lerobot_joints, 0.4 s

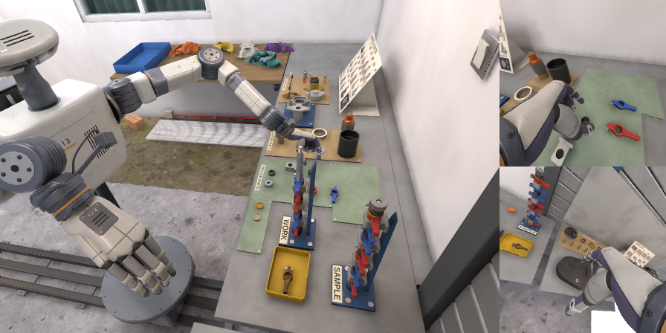R joints 121 47 -96 98 85 -81 51, 589 -211 404, 0 0 -100, 100 0 0, 96, tips 15 -12 123, 21 106 124, 4 106 125, -13 107 122, -28 104 102. L joints 97 66 -124 84 46 -34 117, 656 488 92, 41 -29 -87, -58 -82 0, 30, tips 15 -15 124, 15 -78 125, 6 -43 74, -10 -40 66, -21 -39 59. Torso joints 654. Camera 906 -331 833, -41 62 -67, 87 48 -9
{"right_j1.pos": 121.2, "right_j2.pos": 46.9, "right_j3.pos": -95.7, "right_j4.pos": 97.7, "right_j5.pos": 84.6, "right_j6.pos": -80.7, "right_j7.pos": 51.4, "right_grip.pos": 100, "right_thumb_x.pos": 14.9, "right_thumb_y.pos": -12.0, "right_thumb_z.pos": 123.1, "right_index_x.pos": 21.1, "right_index_y.pos": 105.6, "right_index_z.pos": 124.2, "right_middle_x.pos": 4.0, "right_middle_y.pos": 106.3, "right_middle_z.pos": 125.3, "right_ring_x.pos": -12.5, "right_ring_y.pos": 106.7, "right_ring_z.pos": 121.6, "right_little_x.pos": -28.1, "right_little_y.pos": 104.4, "right_little_z.pos": 102.2, "left_j1.pos": 97.4, "left_j2.pos": 65.6, "left_j3.pos": -124.2, "left_j4.pos": 84.3, "left_j5.pos": 45.6, "left_j6.pos": -34.4, "left_j7.pos": 116.9, "left_grip.pos": 32, "left_thumb_x.pos": 15.1, "left_thumb_y.pos": -15.5, "left_thumb_z.pos": 124.1, "left_index_x.pos": 15.1, "left_index_y.pos": -78.1, "left_index_z.pos": 125.5, "left_middle_x.pos": 6.2, "left_middle_y.pos": -43.3, "left_middle_z.pos": 74.3, "left_ring_x.pos": -10.1, "left_ring_y.pos": -40.4, "left_ring_z.pos": 65.5, "left_little_x.pos": -21.1, "left_little_y.pos": -39.2, "left_little_z.pos": 59.3, "t1.pos": 653.6}

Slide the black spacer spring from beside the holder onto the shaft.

{"right_j1.pos": 121.2, "right_j2.pos": 47.0, "right_j3.pos": -95.7, "right_j4.pos": 97.8, "right_j5.pos": 84.6, "right_j6.pos": -80.7, "right_j7.pos": 51.5, "right_grip.pos": 100, "right_thumb_x.pos": 14.9, "right_thumb_y.pos": -12.0, "right_thumb_z.pos": 123.1, "right_index_x.pos": 21.1, "right_index_y.pos": 105.6, "right_index_z.pos": 124.2, "right_middle_x.pos": 3.9, "right_middle_y.pos": 106.3, "right_middle_z.pos": 125.3, "right_ring_x.pos": -12.6, "right_ring_y.pos": 106.7, "right_ring_z.pos": 121.6, "right_little_x.pos": -28.2, "right_little_y.pos": 104.3, "right_little_z.pos": 102.2, "left_j1.pos": 90.7, "left_j2.pos": 63.6, "left_j3.pos": -123.1, "left_j4.pos": 80.4, "left_j5.pos": 39.2, "left_j6.pos": -30.8, "left_j7.pos": 123.8, "left_grip.pos": 31, "left_thumb_x.pos": 15.1, "left_thumb_y.pos": -15.5, "left_thumb_z.pos": 124.1, "left_index_x.pos": 15.2, "left_index_y.pos": -78.7, "left_index_z.pos": 125.6, "left_middle_x.pos": 6.6, "left_middle_y.pos": -43.2, "left_middle_z.pos": 74.1, "left_ring_x.pos": -10.2, "left_ring_y.pos": -40.3, "left_ring_z.pos": 65.2, "left_little_x.pos": -21.0, "left_little_y.pos": -38.6, "left_little_z.pos": 58.9, "t1.pos": 653.7}
